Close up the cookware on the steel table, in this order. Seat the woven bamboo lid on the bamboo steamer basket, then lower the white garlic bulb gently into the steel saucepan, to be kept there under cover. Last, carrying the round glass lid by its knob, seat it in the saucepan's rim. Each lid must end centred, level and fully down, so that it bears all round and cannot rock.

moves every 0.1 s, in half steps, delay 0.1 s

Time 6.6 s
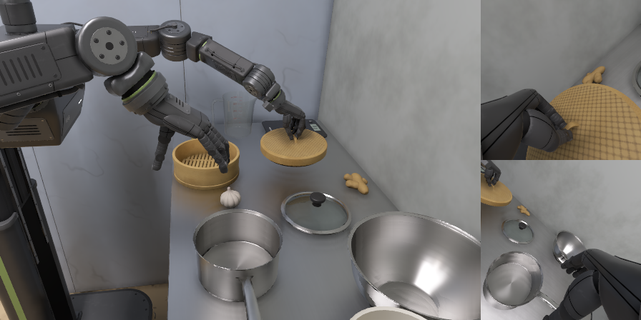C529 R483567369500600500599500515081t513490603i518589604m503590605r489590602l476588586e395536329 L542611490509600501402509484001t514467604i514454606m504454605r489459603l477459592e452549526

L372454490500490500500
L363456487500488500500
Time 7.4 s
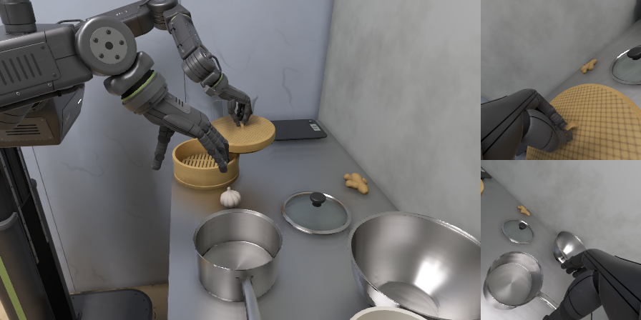C529 R483566369500600500599500515081t513490603i518589604m503590605r489590602l476588586e395536329 L500599486509600502404510474001t514467604i514454606m503454605r489459603l477459592e442530543

L386536491501492503500e496448460
L412542495501494503500t498479491e504468458
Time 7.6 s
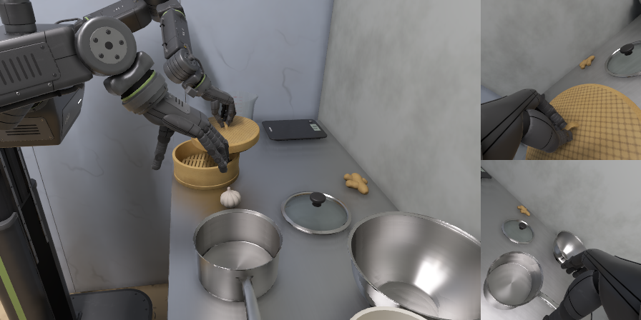C529 R483566369500600500599500515081t513490603i518589604m503590605r489590602l476588586e395536329 L489600484510600502405510471001t514467604i514454606m503454605r489459603l477459592e441524541

L445532497e507484469
L472518499e506494483
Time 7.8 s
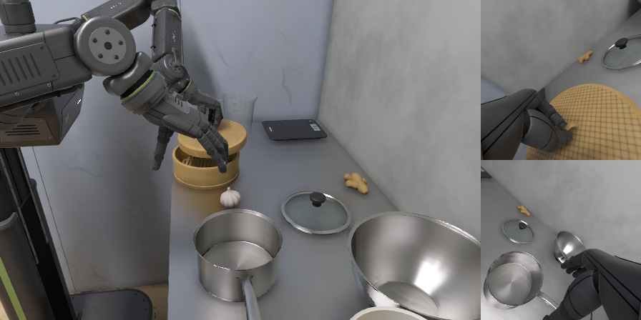C529 R483566369500600500599500515081t513490603i518589604m503590605r489590602l476588586e395536329 L481604484509600502405510469001t514467604i514454606m503454605r489459603l477459592e441521538

L489506503e502498492
hold
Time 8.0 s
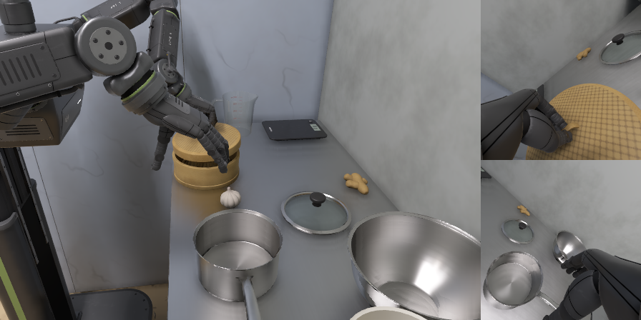C529 R483567369500600500599500515081t513490603i518589604m503590605r489590602l476588586e395536329 L478606484509600502405509469001t513468604i514454606m503454605r489459603l477459592e441520536

hold
hold
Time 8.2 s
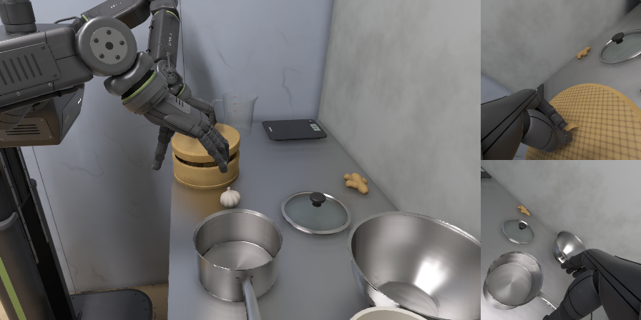C529 R483566369500600500599500515081t513490603i518589604m503590605r489590602l476588586e395536329 L478606484509600502405509469001t513468604i514454606m503454605r489459603l477459592e441520536

hold
L502506501494500506500t498479490r501502499
L503514502488500512500
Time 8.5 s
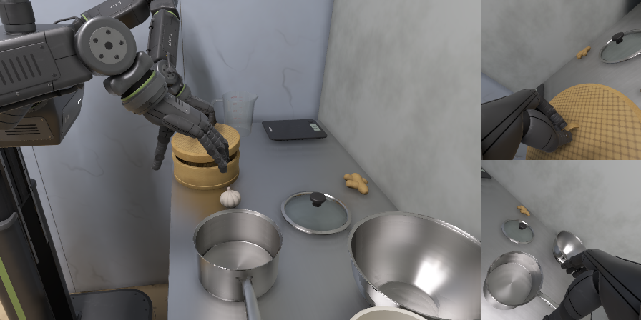C529 R483566369500600500599500515081t513490603i518589604m503590605r489590602l476588586e395536329 L478606484508600502405509469001t513468604i514454606m503454605r489459603l477459592e441520536

L502522504488500512500
L501524503
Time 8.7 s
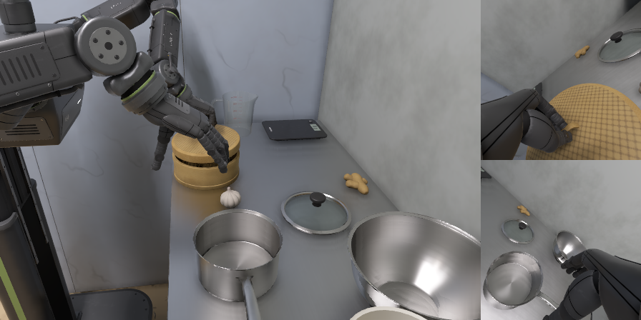C529 R483566369500600500599500515081t513490603i518589604m503590605r489590602l476588586e395536329 L478607484506600500405505468001t513468604i514454606m503454605r489459603l477459592e441521537

L496522502
L497516501t498484494i502513495m500504498
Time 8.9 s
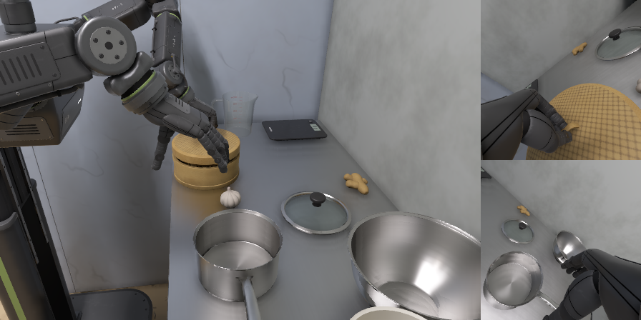C529 R483566369500600500599500515081t513490603i518589604m503590605r489590602l476588586e395536329 L478610484503600497405502468001t513468604i514454606m503454605r489459603l477459592e441523539

Lt499494498i501504498m500501499r500501500
Lt500501500i500499500m500499500r500499500l500499500
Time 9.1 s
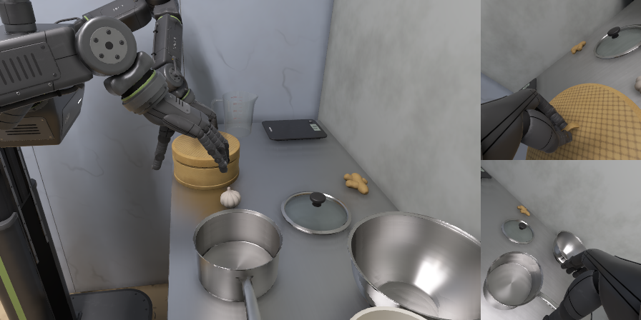C529 R483566369500600500599500515081t513490603i518589604m503590605r489590602l476588586e395536329 L478611484502600497405501468001t512468604i514454606m503454605r489459603l477459592e442524538

L497496501t500501500i499498500m500499500r500498500l500498500
L496494502t500502500i499498500m500498500r500497500l500497500
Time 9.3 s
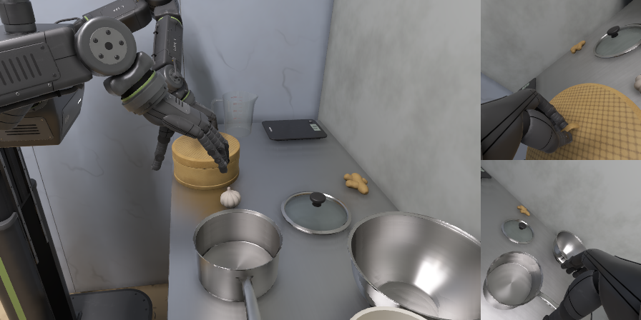C529 R483566369500600500599500515081t513490603i518589604m503590605r489590602l476588586e395536329 L478612484502600497405501468003t512469604i515453606m503453605r489459603l477459592e442524538

Lt500502500i499498500m500498500r500497500l500497500
Lt500505499i499494499m500495499r500493500l500493500
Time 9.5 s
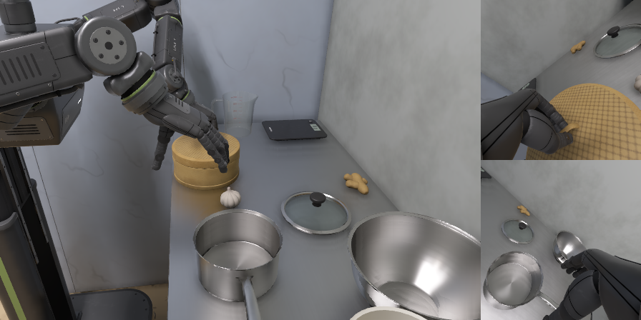C529 R483566369500600500599500515081t513490603i518589604m503590605r489590602l476588586e395536329 L478611484502600497405501468006t512471605i514452606m503452606r489457603l477457592e442524538

Lt500507500i501492500m500493500r500488500l500488500
L499498502t500505500i501494500l500490500
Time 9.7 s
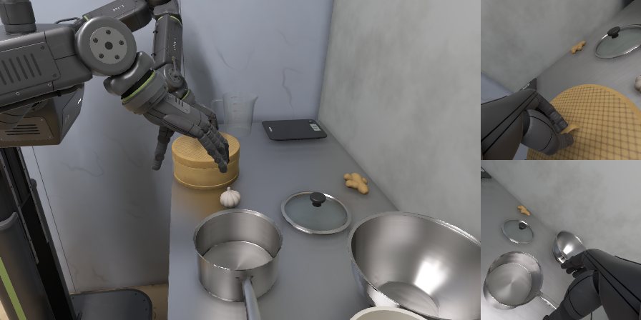C529 R483566369500600500599500515081t513490603i518589604m503590605r489590602l476588586e395536329 L478611484503600497405501468009t512472604i514450606m503450605r489455603l477454592e442524539

Li503497500r501493499
Ll500496500
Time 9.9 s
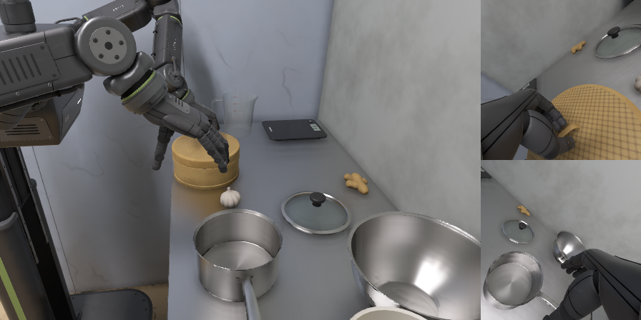C529 R483566369500600500599500515081t513490603i518589604m503590605r489590602l476588586e395536329 L478611484503600497405501468019t512477604i514445606m503445605r489446603l477446592e442524539

R499506513t500505501i500495501m500495500r500495500l500497502 L499486502i502500500
R502520532500498500500 L503462502
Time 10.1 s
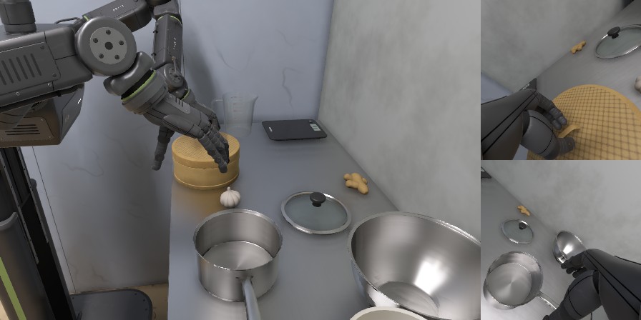C529 R483566369500600500599500515081t513490603i518589604m503590605r489590602l476588586e395536329 L478611484503600497405501468020t512477604i516444605m503444606r490444602l477444592e442524539

R505538557500496500500m500495500r500495500l500497502 L511430505t500505500i501495500m500495500r500495500l500494500e473456502
R509554581500494500500t500506501i500498501m500499500r500498500 L525400506502500501500t500510500i501489500m500489500r500490500l500489500
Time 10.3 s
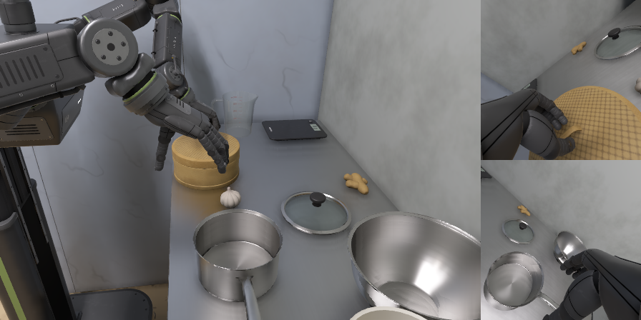C529 R483568371500600500599500515079t513493604i518585605m503586605r490586602l476586587e396536329 L478609484503600497405501468020t512477604i517444605m503444606r490444602l477443592e441523539

R513564597500494500500t500501500i500499500m500499500 L533378508503500502500t500515500i501485500m500485500r500487500l500485500
R516570608501492498500 L535368507503500502500t500516500i500485500m500485500r500486500l500488499
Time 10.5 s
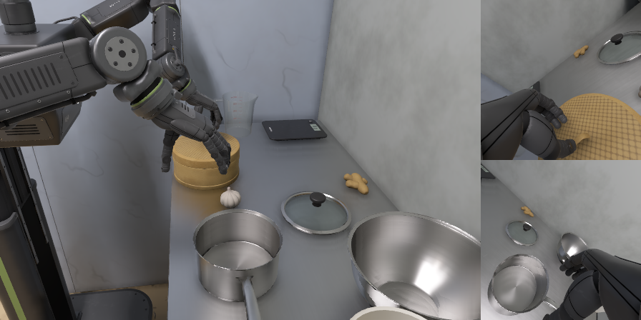C529 R484572377499600500599501517076t513495604i518584606m503584605r490584602l476584588e401540329 L480602484502600497405501468029t512481604i517440605m503440606r490439602l477437592e438518540

R518570614501492498500e616632528 L534378506503500502500r500489500
R515570617501492498500i500501500e611612541 L529404506502500504500l500497499
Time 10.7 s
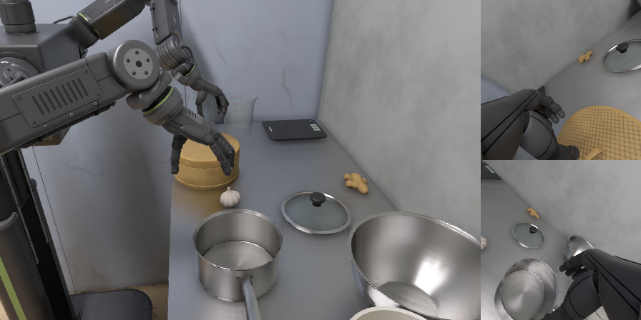C529 R486578385499600500598501519075t513496605i518583606m503584605r490584602l476584588e410549329 L483591485502600498405501468049t512491605i518430606m503430606r490430602l477427592e434513541

R516568620499492497500t500499500i500501500e604580549 L520436505
R516568620498492499500e597552552
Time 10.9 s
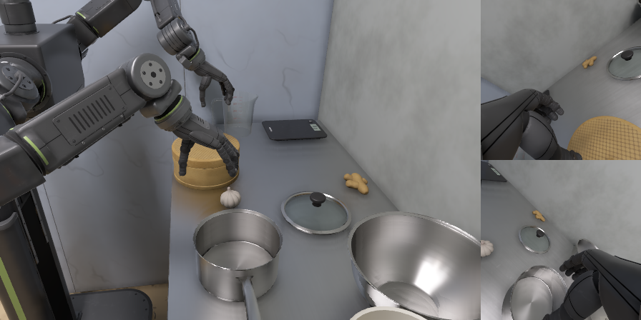C529 R487584394499600500598500521075t513496604i518583605m503584605r490584602l476584588e419560332 L486582485501600499405501468059t512496605i518425606m503425606r490425602l477425591e431510541

R516568620498492499500e595538560 L502486504
R515570617500492500500e588528563
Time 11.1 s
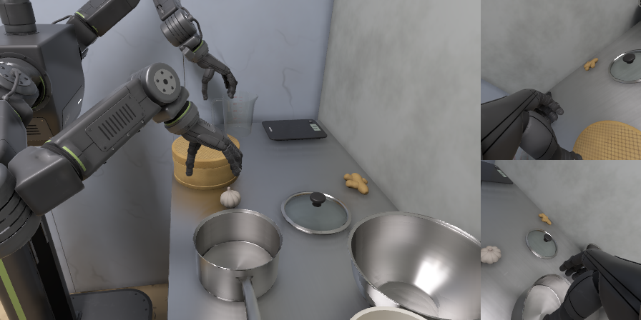C529 R489590404500600500597500523076t513495604i518584606m503584605r490584602l476584588e428565336 L488578485500600500405500468060t512497604i518425605m503425606r490424602l477425591e431509541

R516570615501492498500e583522567
R515572614501492498500e579510567
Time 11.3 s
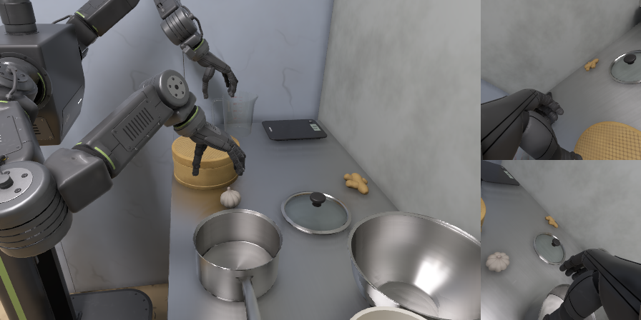C529 R491596414500600500597500525077t513495604i518584605m503584605r490584602l476584588e435568341 L488578485500600500405500468060t512497604i518425605m503425606r490424602l477425591e430509541

R514574612501492498500e577500573
R515576610500492500500e576494579
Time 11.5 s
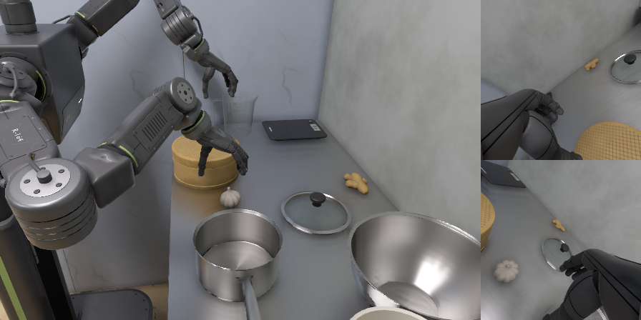C529 R493602423500600500596500527077t513495604i518584605m503584605r490584602l476584588e442569347 L488578485500600500405500468060t512497604i518425605m503425606r490424602l477425591e430508541

R514574600500492500500e566492576
R513568587e557492572
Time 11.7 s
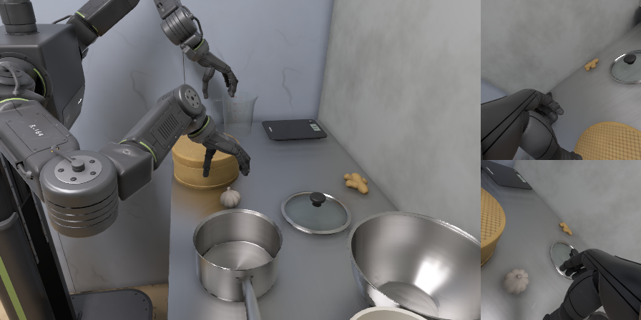C529 R494608432500600500596500530077t513495604i518584605m503584605r490584602l476584588e449569353 L488578485500600500405500468060t512497604i518425605m503425606r490424602l477425591e430509541

R508552561e538500553
R503530534e521502531
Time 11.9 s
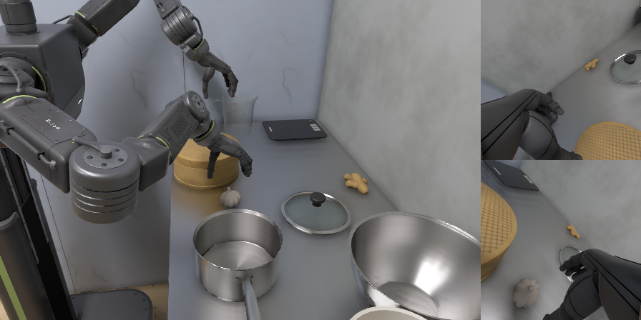C529 R496614440500600499595500531077t513495604i518584605m503584605r490584602l476584588e454568359 L488578485500600500405500468060t512497604i518425605m503425606r490424602l477425591e430508541

hold
hold
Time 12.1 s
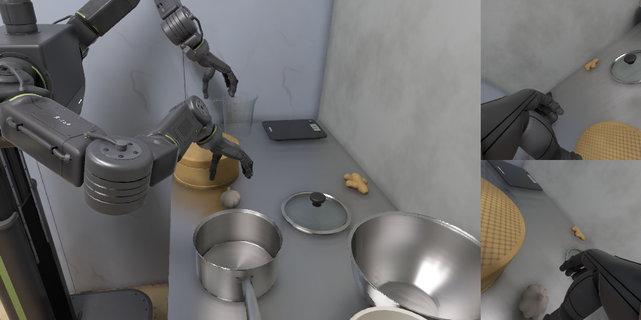C529 R496618444500600499595500532077t513495604i518584605m503584605r490584602l476584588e456568363 L488578485500600500405500468060t512497604i518425605m503425606r490424602l477425591e430509541

hold
hold
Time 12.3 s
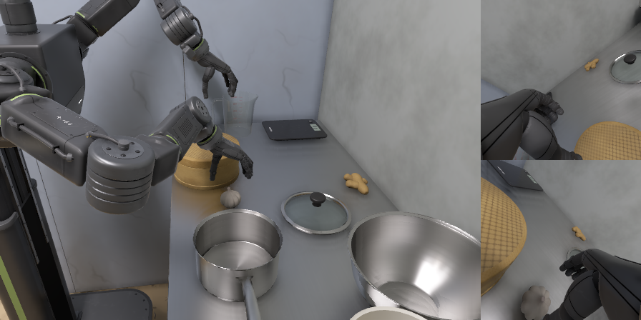C529 R496618445500600500595500532077t513495604i518584605m503584605r490584602l476584588e457568363 L488578485500600500405500468060t512497604i518425605m503425606r490424602l477425591e430509541

hold
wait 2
L497500501
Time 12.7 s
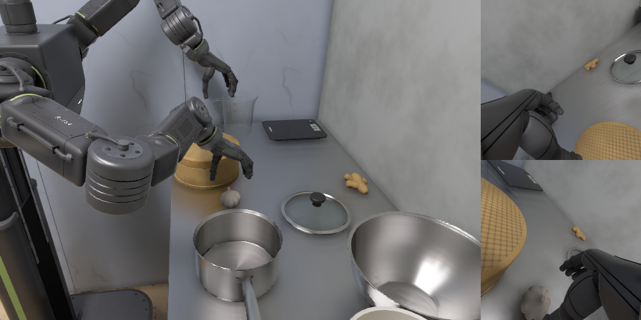C529 R496618444500600500595500532077t513495604i518584605m503584605r490584602l476584588e457568363 L488578485500600500405500468060t512497604i518425605m503425606r490424602l477425591e430509541

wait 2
R497524501
R497550501
